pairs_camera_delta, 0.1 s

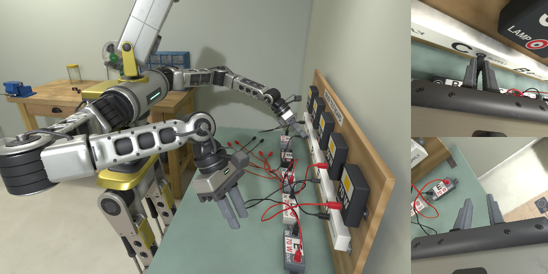R 68 169 534, 41 90 15, -57 38 -73, 27. L 415 -11 1084, 62 78 -7, -23 10 -97, 12. Base. Camera 1474, -3 -90 -44

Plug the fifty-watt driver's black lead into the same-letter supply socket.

R: position x=+1 y=+1 z=+0 rotation rx=+0.0 ry=-0.1 rz=+0.1 | L: position x=+14 y=+1 z=-3 rotation rx=+0.0 ry=-0.1 rz=-0.4 grip=-12 | base forward=+0 left=+0 turn_left=+0.0
